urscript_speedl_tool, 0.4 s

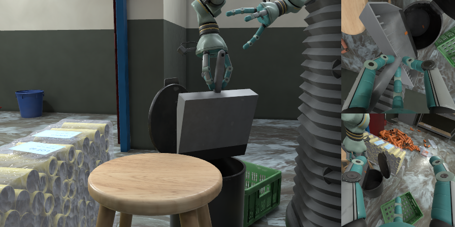R 261 -73 1305, -89 42 -20, -9 27 96, 142, tips 0 -82 147, 71 41 147, -71 41 147. L 135 111 1022, 11 96 -27, -44 29 85, 21, tips 0 19 147, 18 -8 148, -15 -10 148. Camera 722, 0 19 98, 100 0 0

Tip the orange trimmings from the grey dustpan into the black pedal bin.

speedl(in_tool([0.000, -0.001, 0.000, 0.00, 0.00, 0.00]), a=5) # right
rq_move(0) # right
set_thumb([0.000, 0.000, 0.000]) # right
set_index([0.000, 0.000, 0.000]) # right
set_middle([0.000, 0.000, 0.000]) # right
speedl(in_tool([-0.015, -0.106, 0.050, 0.01, 0.01, 0.00]), a=5) # left
rq_move(242) # left
set_thumb([0.000, 0.000, 0.000]) # left
set_index([0.000, 0.000, 0.000]) # left
set_middle([0.000, 0.000, 0.000]) # left
